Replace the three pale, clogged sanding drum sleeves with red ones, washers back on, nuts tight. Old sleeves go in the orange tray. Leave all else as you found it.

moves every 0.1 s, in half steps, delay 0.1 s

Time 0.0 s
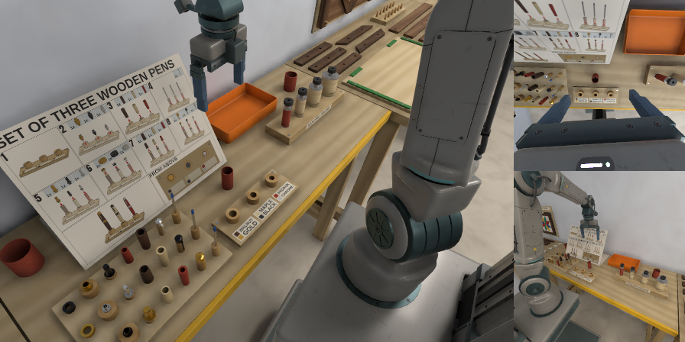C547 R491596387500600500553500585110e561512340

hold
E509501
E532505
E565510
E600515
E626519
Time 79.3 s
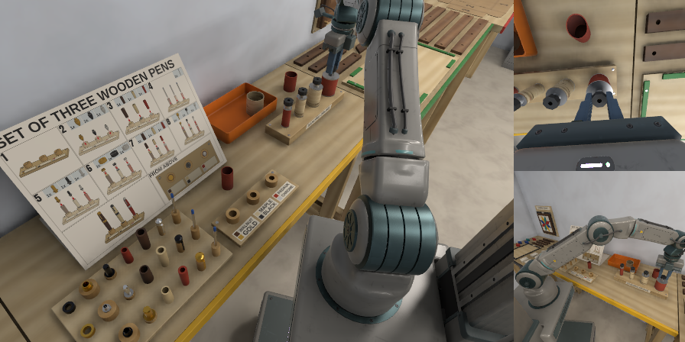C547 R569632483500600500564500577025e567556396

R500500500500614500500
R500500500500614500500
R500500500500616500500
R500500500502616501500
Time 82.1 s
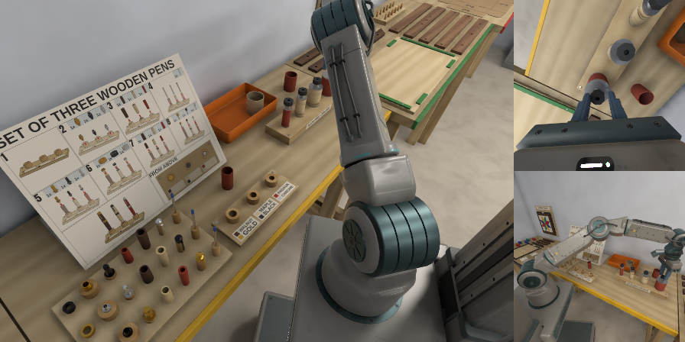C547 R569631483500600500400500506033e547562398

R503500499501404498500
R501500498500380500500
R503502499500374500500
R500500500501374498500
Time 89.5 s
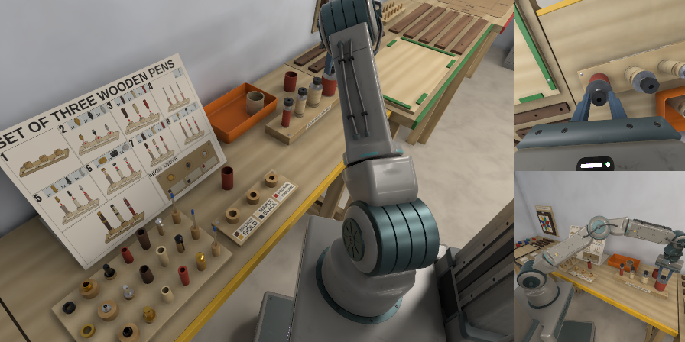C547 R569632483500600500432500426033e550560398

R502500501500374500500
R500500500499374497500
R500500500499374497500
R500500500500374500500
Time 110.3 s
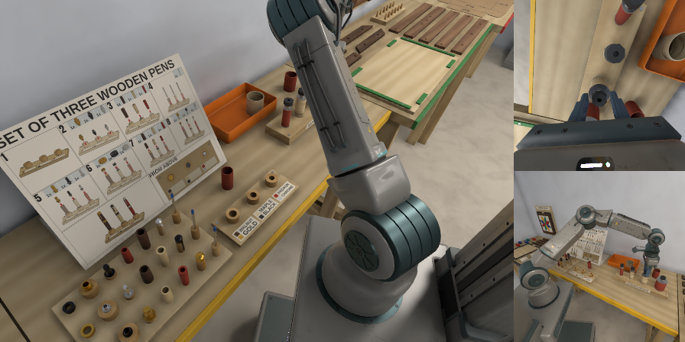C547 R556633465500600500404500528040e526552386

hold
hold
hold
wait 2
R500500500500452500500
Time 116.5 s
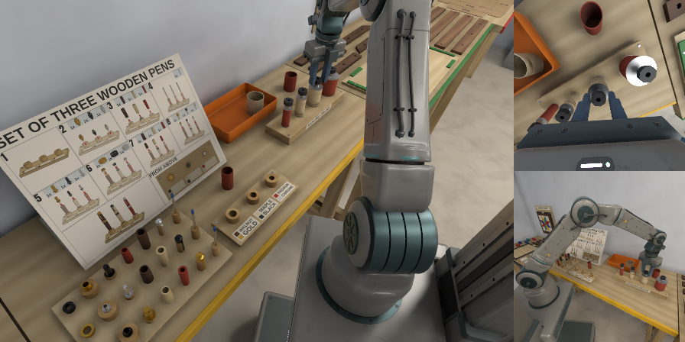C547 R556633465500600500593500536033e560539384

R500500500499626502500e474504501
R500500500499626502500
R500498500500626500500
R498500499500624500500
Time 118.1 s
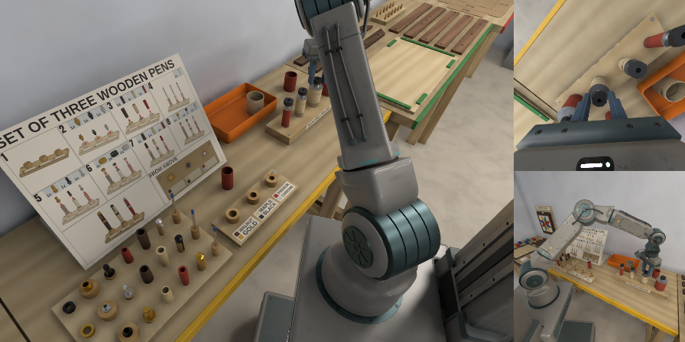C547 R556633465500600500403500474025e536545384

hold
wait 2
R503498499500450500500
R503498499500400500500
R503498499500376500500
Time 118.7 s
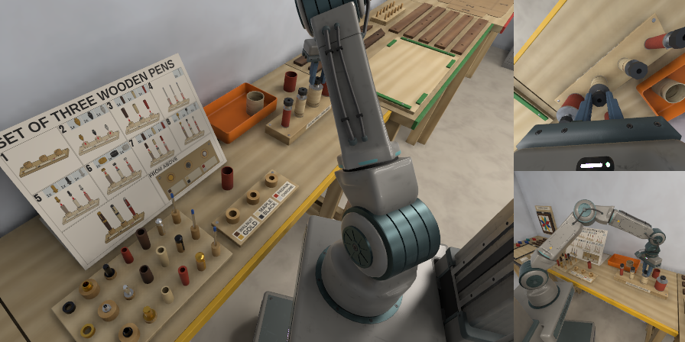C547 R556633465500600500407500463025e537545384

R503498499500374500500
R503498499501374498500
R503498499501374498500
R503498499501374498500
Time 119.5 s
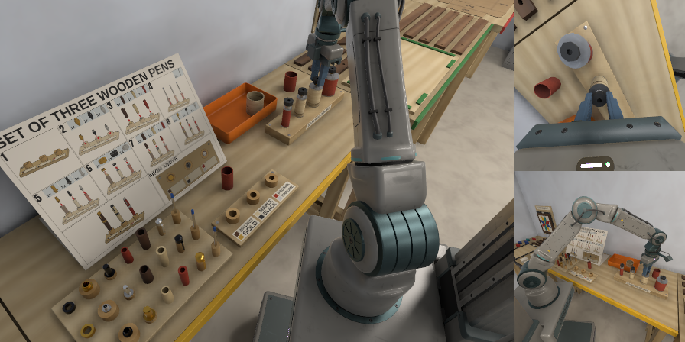C547 R556633465500600499556500417025e550540384

R503500499501374498500
R504500498501374498500
R504500498501374498500
R504500498501374498500
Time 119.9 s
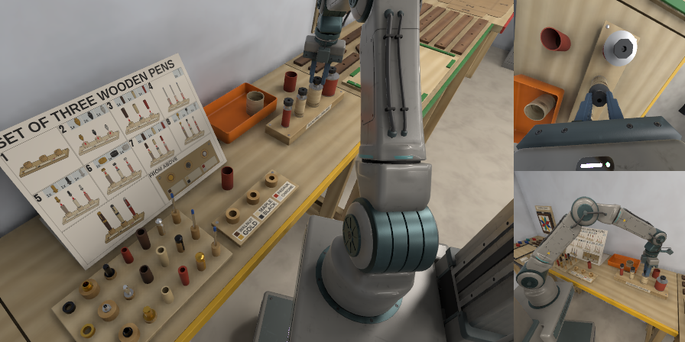C547 R556632465500600500600500493025e558539384

R504500498501374498500
R504500498501374498500
R504500498501374498500
R504500498501374498500
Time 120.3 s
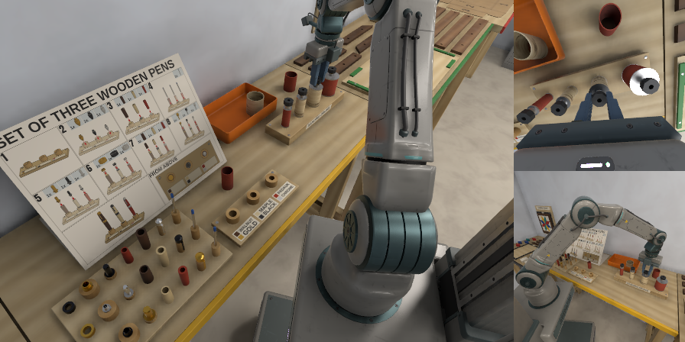C547 R556632465500600500568500573025e564539384

R504500498501374498500
R504500498501374498500
R504500498501374498500e540510503
R504502498501374498500
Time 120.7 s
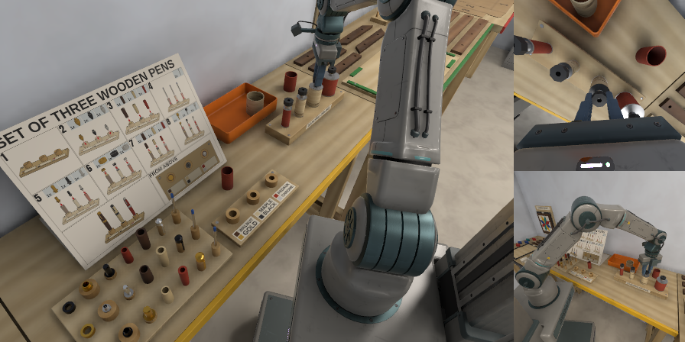C547 R556632465499600500485500599025e571540384

R504502498501374498500
R504502498501374498500
R504502498501374498500
R504502498501374498500
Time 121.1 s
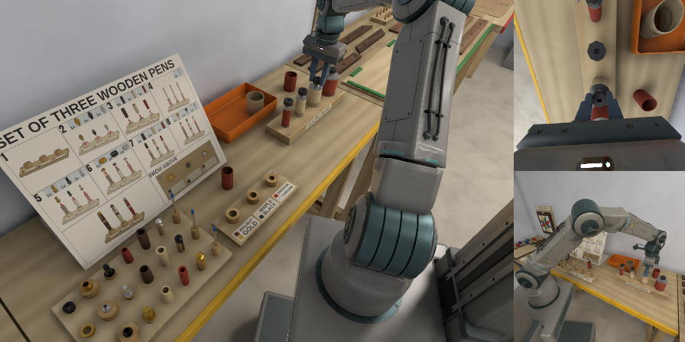C547 R556632465500600500413500550025e578543385

R504502498500382500500
R504502498500424500500
R504502498500470500510
R504502498500496500508
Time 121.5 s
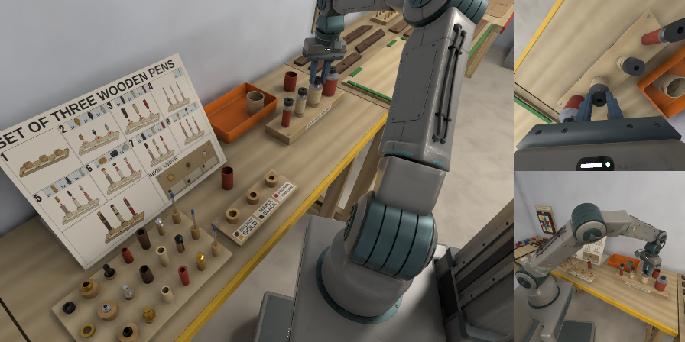C547 R556632465500600500403500476025e583545386

hold
R498500499500500500500
R496500500500508500500e504502500
R497500501500550500500
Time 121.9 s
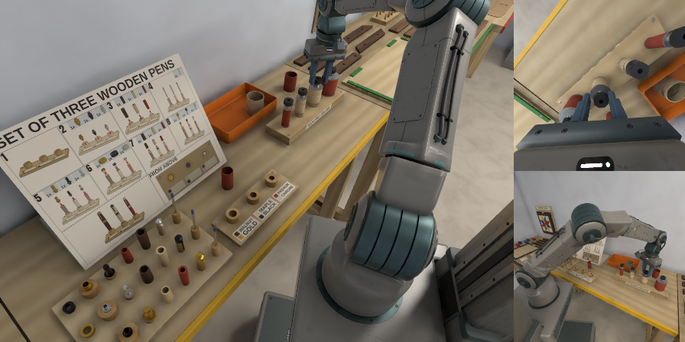C547 R556632465500600500404500474033e584545386

R500500500500596500500
R498500499500620500500
R498498499500624500500
R500500500500626500500
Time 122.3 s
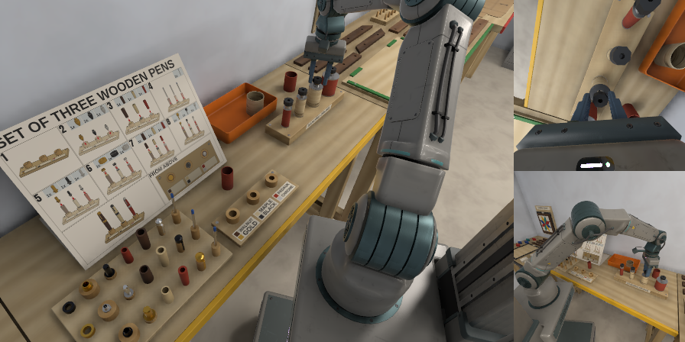C547 R556632465500600500404500529033e580544385

R502498501500626500500
R500500500500626500500
R500498500500626500500
R500500500500626500500
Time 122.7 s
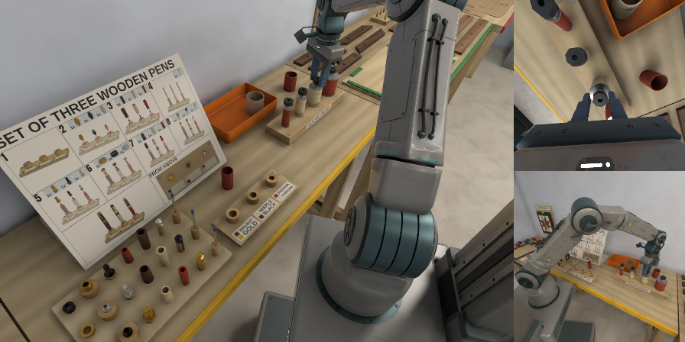C547 R556632465500600500463500593033e573541384

R500500500500626500500
R502500501500626500500
R502498501500626500500e473496498
R501498498500626500500
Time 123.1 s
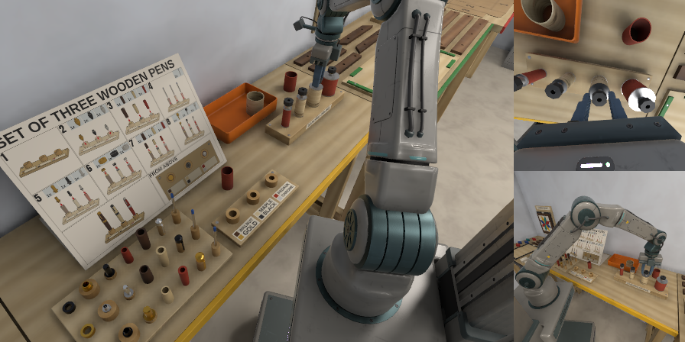C547 R556632465500600500549500587033e565540384

R501500498500626500500
R498500499500624500500
R499500502502624501500
R500500500502626501500
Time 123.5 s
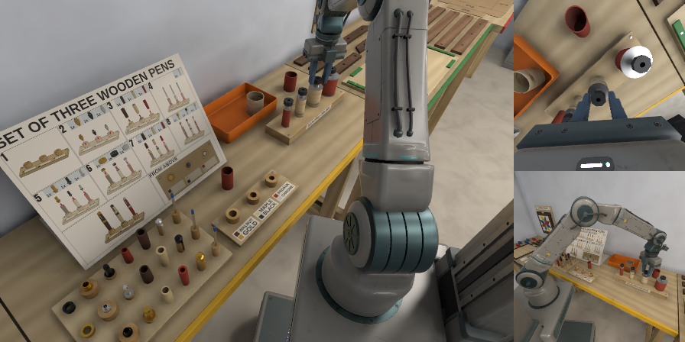C547 R556632465500600500599500516033e559539384

R501500498499626502500
R498500499499626502500
R500500500500626500500
R500498500500626500500e472506500
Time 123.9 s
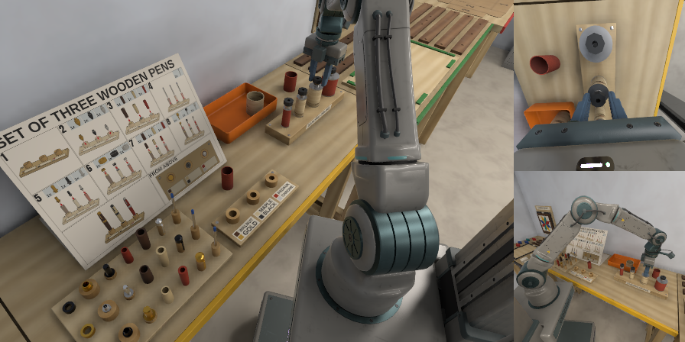C547 R556632465500600500574500432033e552540384

R498498499500624500500
R500500500502624501500
R497502501502626501500
R500500500499626502500
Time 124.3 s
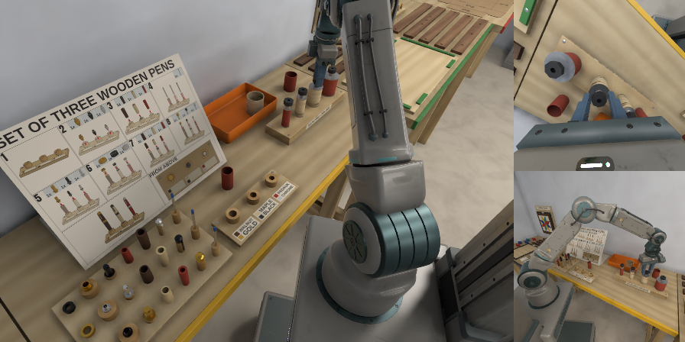C547 R556632465500600500494500400033e546541383

R500498500499626502500
R500500500500626500500
R498500499500616500500
R500500500500576500500
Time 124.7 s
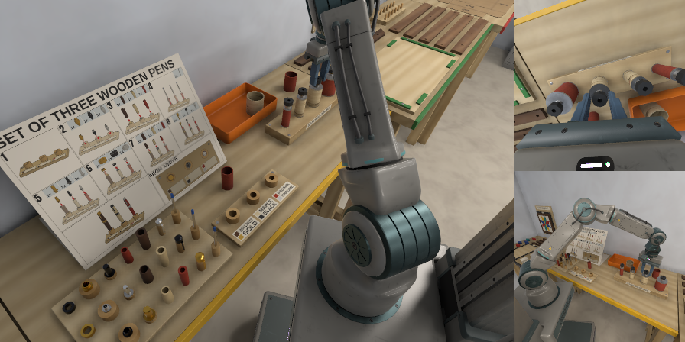C547 R556632465500600500418500443033e539544384

R502500501500530500467
R500500500
hold
hold
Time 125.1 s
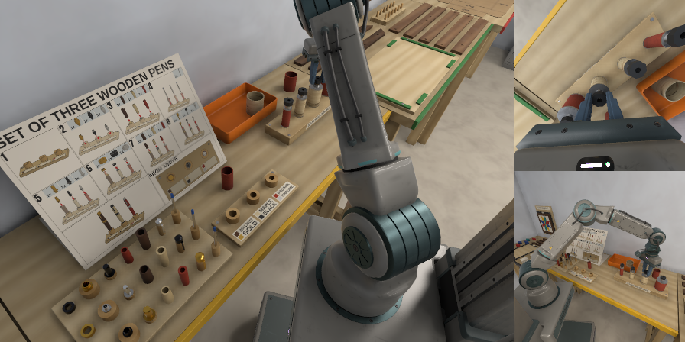C547 R556632465500600500404500473025e536545384

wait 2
R503500499500450500500
R503500499500400500500
R503500499500376500500
R503500499501376498500
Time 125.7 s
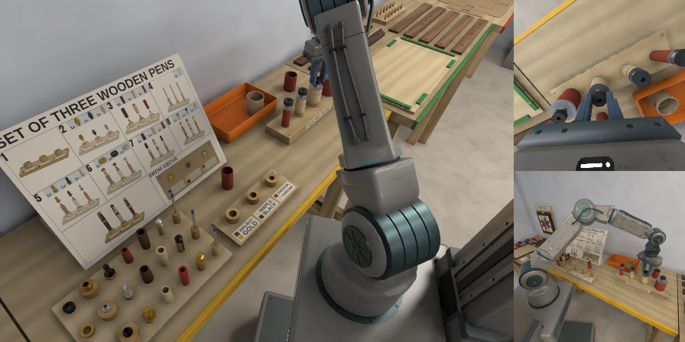C547 R556632465500600500418500443025e538544384

R503500499501374498500e540484496
R503500499501374498500
R503500499501374498500
R503500499501374498500
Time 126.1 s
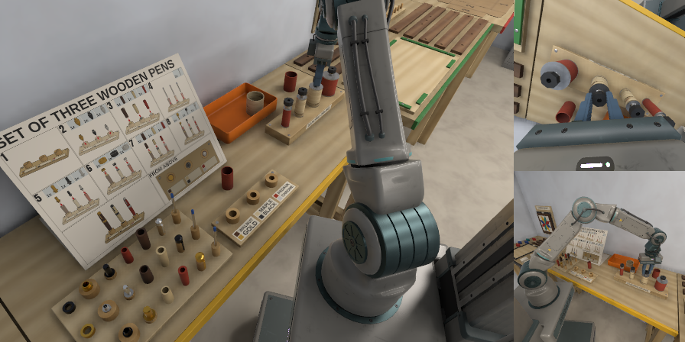C547 R556632465500600499493499400025e546541384

R503500499501374498500
R503500499501374498500
R503500499501374498500
R503500499501374498500
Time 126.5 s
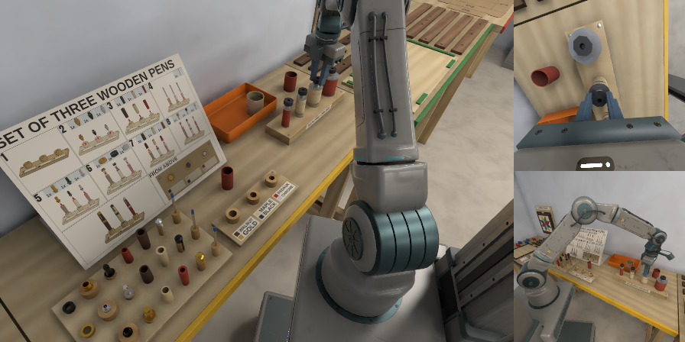C547 R556632465500600499574500432025e553540384

R504500498501374498500
R504500498501374498500
R504500498501374498500
R504500498501374498500e540498499
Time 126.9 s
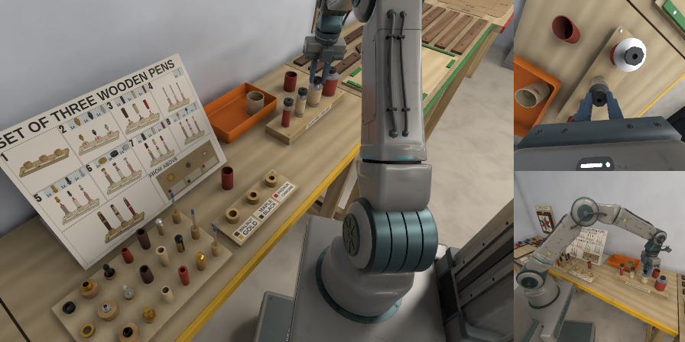C547 R556632465500600499599500516025e559539384

R504502498501374498500
R504502498501374498500
R504502498501376498500
R504502498501376498500
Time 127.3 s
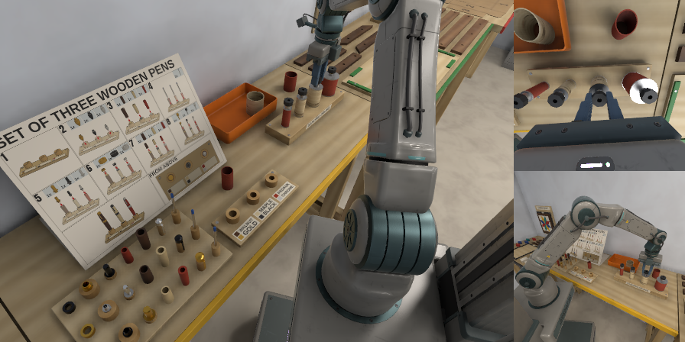C547 R556632465500600500549500587025e566540384

R504502498501374498500
R504502498501372498500
R504502498500374500500
R504502498500374500500
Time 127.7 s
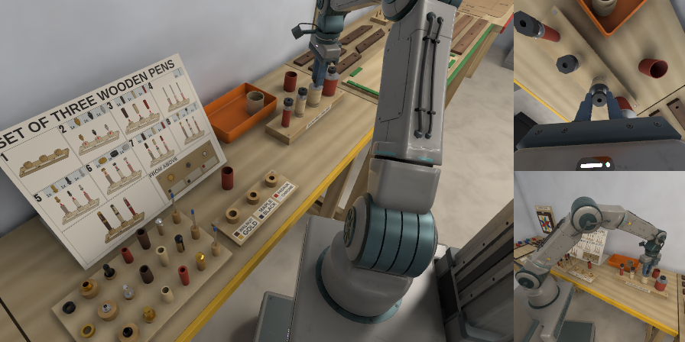C547 R555632465500600500463500593025e573541384

R504502498501374498500
R504502498501374498500e540514503
R504502498500374500500
R504504498500382500500
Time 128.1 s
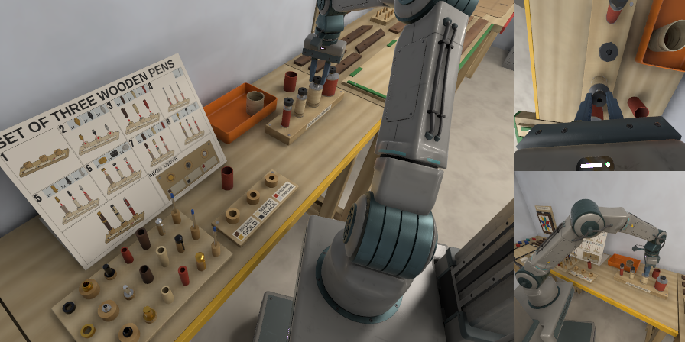C547 R556632465500600500404500529025e580543385

R504504498500424500500
R504504498500470500510
R504504498500496500508
hold
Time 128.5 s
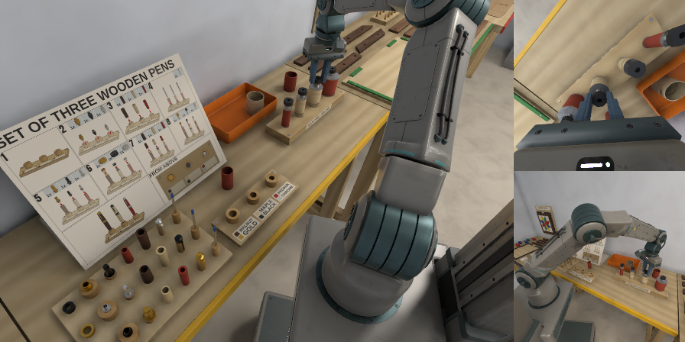C547 R556632465500600500404500473035e584546386

R497500501500500500500
R497500501500508500500
R498500499500550500500
R498500499500596500500
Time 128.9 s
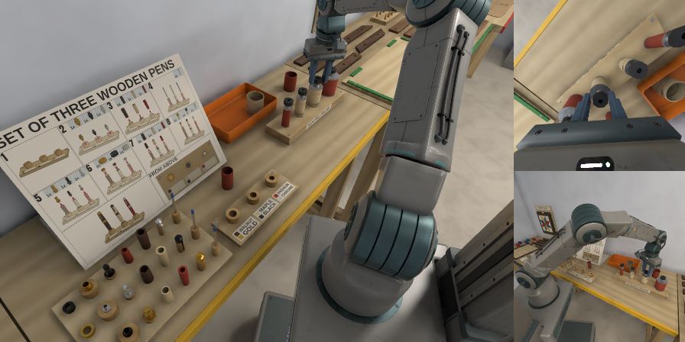C547 R556632465500600500403500475033e584546386

R498498499500620500500
R500498500500624500500
R500498500500626500500
R500498500500626500500e472490497
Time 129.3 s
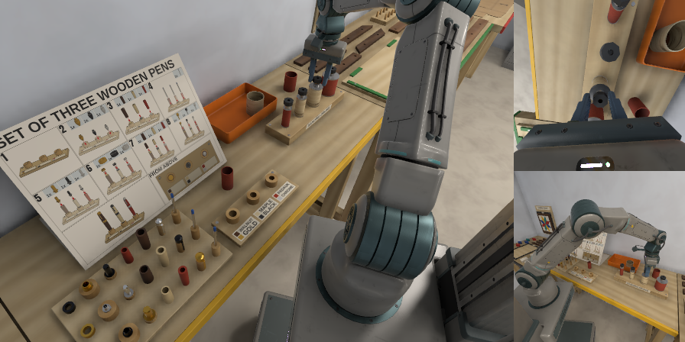C547 R556632465500600500413500549033e578543385

R500500500500626500500
R502500501500626500500
R498500499500626500500
R500500500500626500500
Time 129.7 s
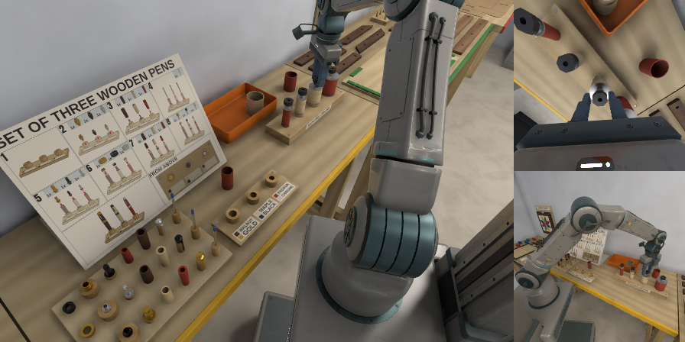C547 R556632465500600500484500599033e572541384

R502498501500626500500
R502498501502626501500
R498498499502626501500
R499500497500626500500
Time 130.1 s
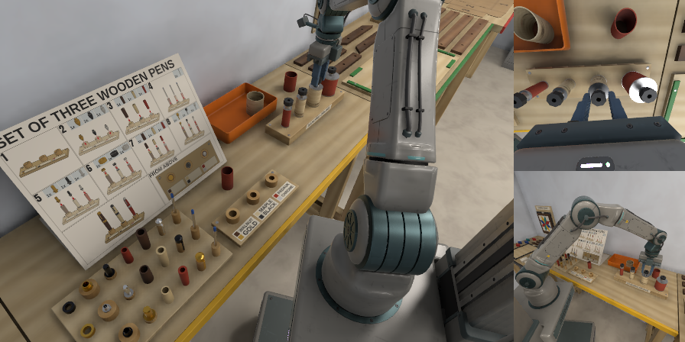C547 R556632465500600500567500574033e564539384

R500500500499624502500
R500500500499624502500e476502502
R500500500499626502500
R500500500500626500500
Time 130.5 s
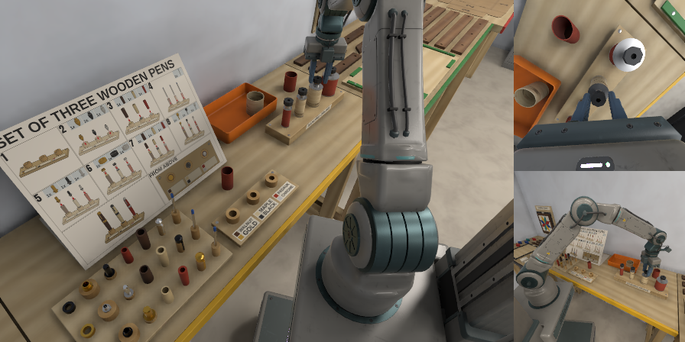C547 R556632465500600500600500494033e558539383

R499500502500626500500
R500500500500626500500
R498500499502626501500
R498500499502624501500
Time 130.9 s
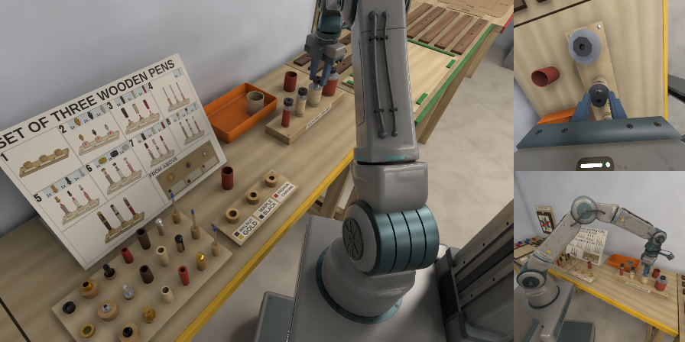C547 R556632465500600500557500418033e551540384

R498500499499624502500
R500500500499626502500
R500500500499626502500
R500498500500626500500
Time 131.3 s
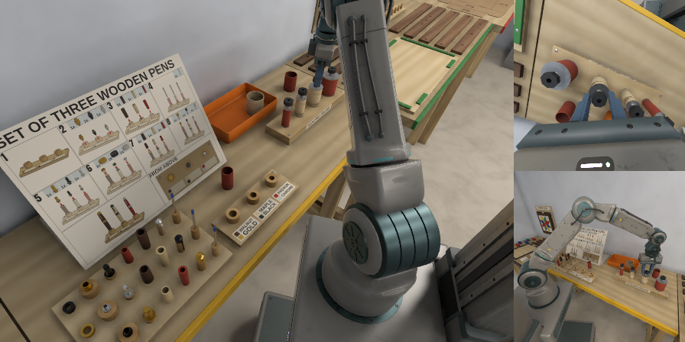C547 R556632465500600500471500404033e544542384

R500500500500626500500e472512500
R498500499500616500500
R500500500500576500500
R500500500500530500467
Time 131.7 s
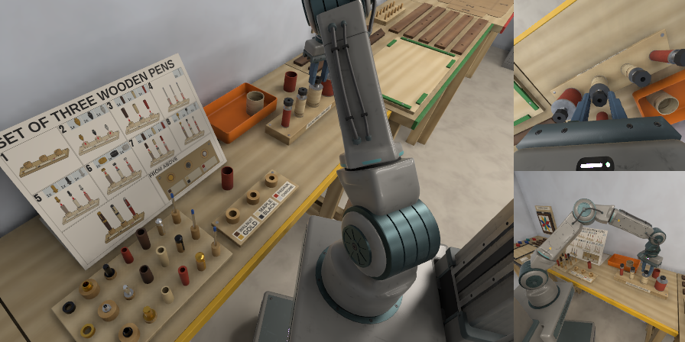C547 R556632465500600500408500461033e538544384

hold
R503500499
R503500499500500500500
hold
hold
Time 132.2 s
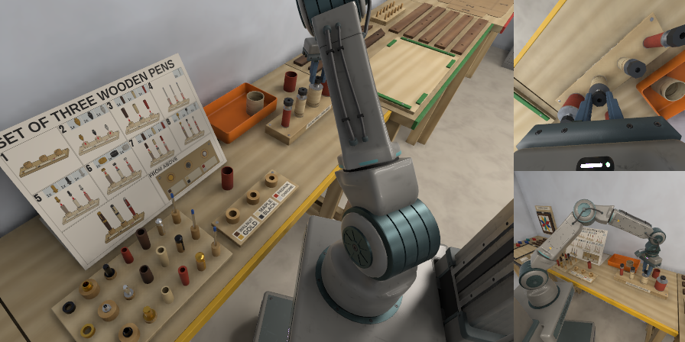C547 R556632465500600500404500474025e537545384

R503500499500450500500
R503500499500402500500
R503500499500378500500
R503500499501376498500
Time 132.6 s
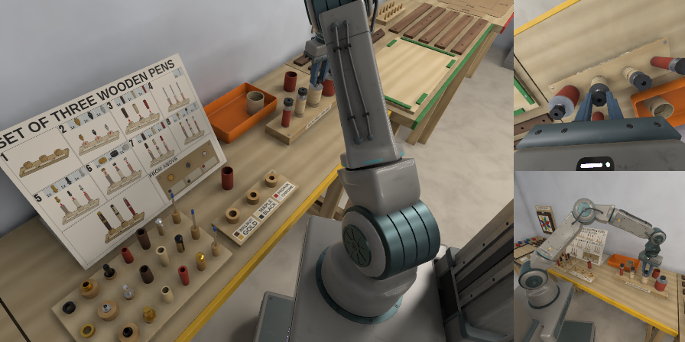C547 R556632465500600500424500435025e539544384

R503500499501376498500
R503500499501376498500
R503500499501376498500
R503500499501376498500
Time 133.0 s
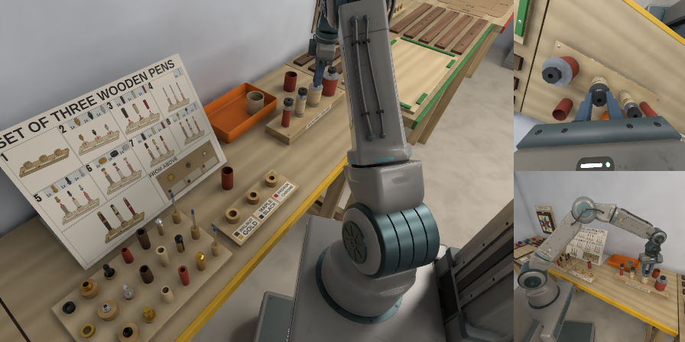C547 R556632465500600499502499400025e546541384

R503500499501378498500
R503500499501376498500
R503500499501376498500e539492498
R503500499501376498500
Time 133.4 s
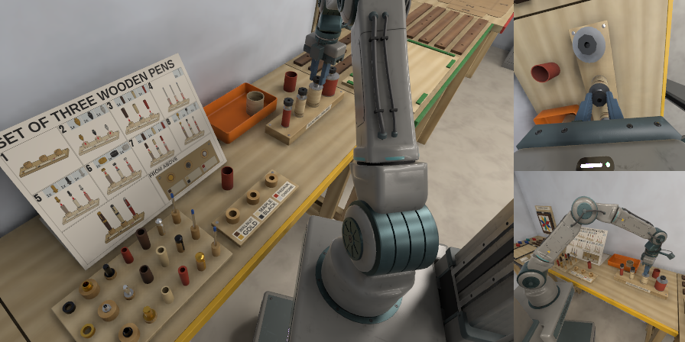C547 R556632465500600499579500438025e552540384

R504500498501376498500
R503500499501376498500
R503502499503376499500
R503502499503376499500
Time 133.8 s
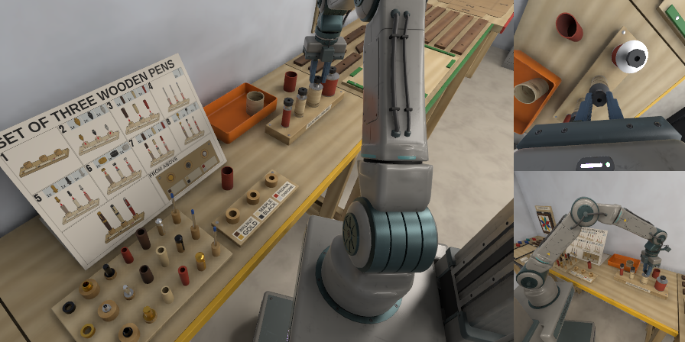C547 R556632465500600499598500521025e559539384

R503502499501376498500
R504502498501378498500
R504502498501378498500
R504502498501376498500
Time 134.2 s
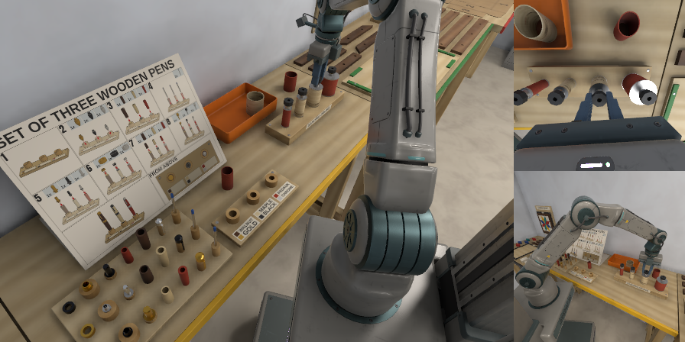C547 R556632465500600500546500589025e565540384

R504502498501376498500e538506502
R504502498501376498500
R504502498501376498500
R504502498501376498500
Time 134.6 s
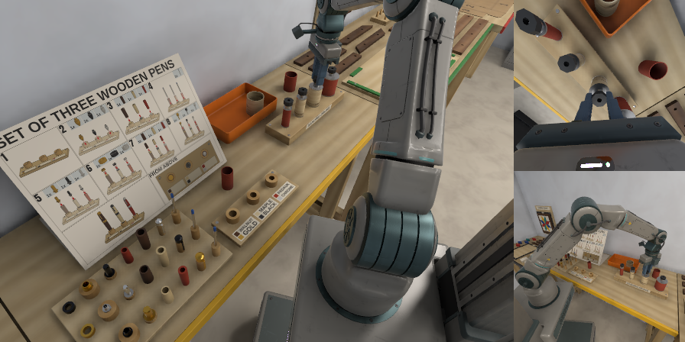C547 R556631465500600500460500592025e573541384

R504502498501376498500
R504504498501376498500
R504504498500376500500
R504502498500382500500
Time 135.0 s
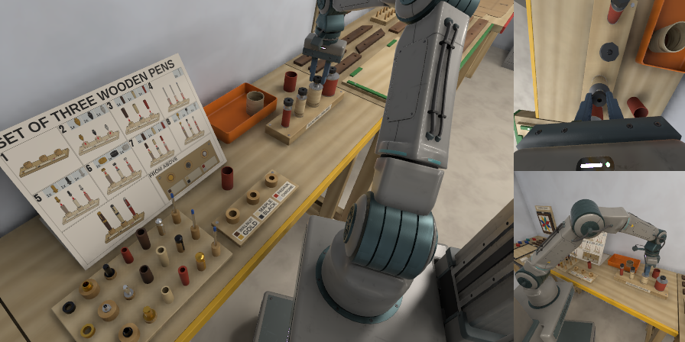C547 R556631465500600500404500528025e579543385

R504496498498410499500e531514502
R504492498498444499500e536518503
R504492498500474500500e527514502
Re513506501
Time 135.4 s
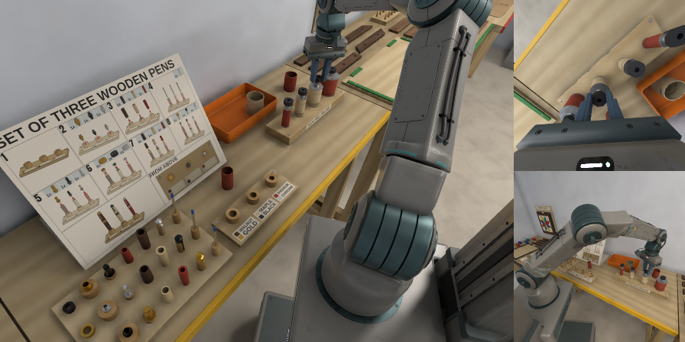C547 R556630465500600500404500472025e585546386

R496498500500498500500
hold
R497498501500508500500
R500488500500548500500
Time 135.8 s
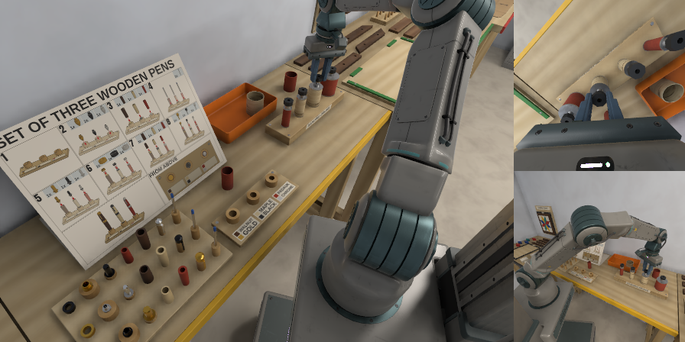C547 R556630465500600500404500471025e587547386

R505480496500590500500
R526488476500612500500
R550506455500618500500
R560534450500620500500
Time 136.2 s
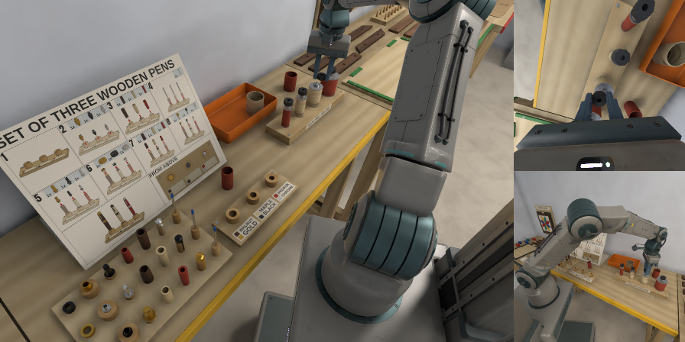C547 R559628462500600500405500532025e584542383

R555558456500620500500e502480478
R542580465500618500500
R533588473500618500500
R518586485500618500500
